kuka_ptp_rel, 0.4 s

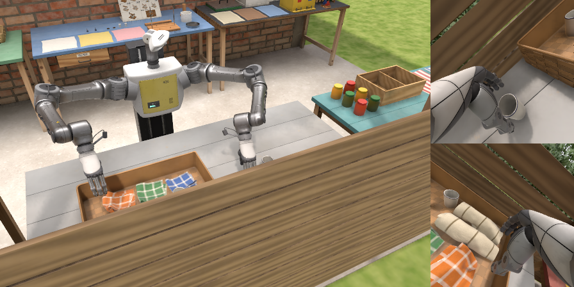R joints 99 84 -96 79 -79 53 -165, 696 -433 208, 0 0 -100, 100 0 0, 75, tips 11 5 134, 25 96 135, 7 97 136, -11 97 132. L joints 93 57 -92 74 -93 48 -148, 770 199 103, 0 0 -100, -99 17 0, 86, tips 10 0 134, 25 -102 136, 7 -102 135, -12 -103 131. Torso joints 566. Base. Camera 1764 -417 1188, -71 33 -62, 42 91 0

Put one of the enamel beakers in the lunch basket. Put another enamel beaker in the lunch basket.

R: GRIP(75.7)
L: PTP_REL {A1 -2.51, A2 -1.57, A3 -0.85, A4 -0.08, A5 -2.89, A6 -2.73, A7 2.48}
L: GRIP(86.4)
